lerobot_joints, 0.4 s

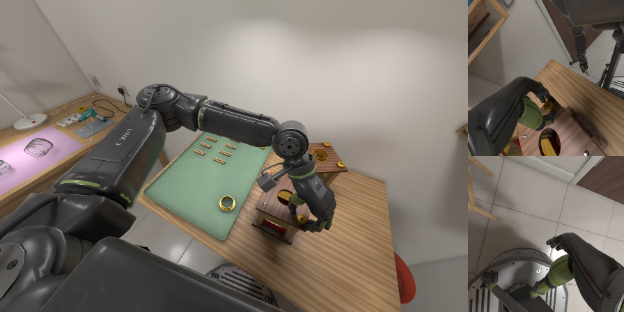R joints -35 13 -4 41 -92 9 -135, -63 -312 445, 37 52 -77, -37 -67 -64, 96, tips 15 -12 123, 21 106 124, 4 106 125, -13 107 122, -28 104 102. L joints 93 16 -93 109 108 -53 -29, 296 -93 1016, 0 1 -100, 43 90 1, 30, tips 16 -24 124, 24 -69 125, 7 -70 125, -10 -41 64, -21 -40 57. Torso joints 457. Base. Head 19 48. Camera 95 25 1425, 63 22 -74, 32 -95 0
{"right_j1.pos": -35.0, "right_j2.pos": 13.3, "right_j3.pos": -3.5, "right_j4.pos": 40.8, "right_j5.pos": -91.9, "right_j6.pos": 8.7, "right_j7.pos": -135.1, "right_grip.pos": 100, "right_thumb_x.pos": 15.0, "right_thumb_y.pos": -12.0, "right_thumb_z.pos": 123.1, "right_index_x.pos": 21.1, "right_index_y.pos": 105.7, "right_index_z.pos": 124.2, "right_middle_x.pos": 4.0, "right_middle_y.pos": 106.4, "right_middle_z.pos": 125.3, "right_ring_x.pos": -12.5, "right_ring_y.pos": 106.7, "right_ring_z.pos": 121.6, "right_little_x.pos": -28.1, "right_little_y.pos": 104.4, "right_little_z.pos": 102.2, "left_j1.pos": 92.7, "left_j2.pos": 15.9, "left_j3.pos": -93.4, "left_j4.pos": 109.0, "left_j5.pos": 108.5, "left_j6.pos": -53.4, "left_j7.pos": -28.5, "left_grip.pos": 31, "left_thumb_x.pos": 15.5, "left_thumb_y.pos": -24.4, "left_thumb_z.pos": 124.1, "left_index_x.pos": 24.0, "left_index_y.pos": -69.4, "left_index_z.pos": 125.3, "left_middle_x.pos": 6.7, "left_middle_y.pos": -69.8, "left_middle_z.pos": 125.2, "left_ring_x.pos": -9.7, "left_ring_y.pos": -40.9, "left_ring_z.pos": 63.8, "left_little_x.pos": -21.4, "left_little_y.pos": -39.5, "left_little_z.pos": 57.4, "t1.pos": 457.3, "forward.pos": 0.0, "left.pos": 0.0, "turn_left.pos": 0.0, "pan.pos": 18.8, "tilt.pos": 48.0}

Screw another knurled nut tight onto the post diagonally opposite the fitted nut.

{"right_j1.pos": -34.9, "right_j2.pos": 13.3, "right_j3.pos": -3.5, "right_j4.pos": 40.7, "right_j5.pos": -91.8, "right_j6.pos": 8.7, "right_j7.pos": -135.2, "right_grip.pos": 100, "right_thumb_x.pos": 14.9, "right_thumb_y.pos": -12.0, "right_thumb_z.pos": 123.1, "right_index_x.pos": 21.1, "right_index_y.pos": 105.6, "right_index_z.pos": 124.3, "right_middle_x.pos": 3.9, "right_middle_y.pos": 106.3, "right_middle_z.pos": 125.3, "right_ring_x.pos": -12.6, "right_ring_y.pos": 106.7, "right_ring_z.pos": 121.6, "right_little_x.pos": -28.2, "right_little_y.pos": 104.3, "right_little_z.pos": 102.2, "left_j1.pos": 100.0, "left_j2.pos": 17.9, "left_j3.pos": -100.0, "left_j4.pos": 122.3, "left_j5.pos": 77.5, "left_j6.pos": -45.3, "left_j7.pos": 29.1, "left_grip.pos": 31, "left_thumb_x.pos": 15.4, "left_thumb_y.pos": -24.3, "left_thumb_z.pos": 124.1, "left_index_x.pos": 24.1, "left_index_y.pos": -69.1, "left_index_z.pos": 125.3, "left_middle_x.pos": 6.6, "left_middle_y.pos": -69.9, "left_middle_z.pos": 125.1, "left_ring_x.pos": -9.7, "left_ring_y.pos": -40.0, "left_ring_z.pos": 65.6, "left_little_x.pos": -21.4, "left_little_y.pos": -39.5, "left_little_z.pos": 59.4, "t1.pos": 457.5, "forward.pos": 0.0, "left.pos": -0.1, "turn_left.pos": 0.0, "pan.pos": 18.8, "tilt.pos": 48.0}
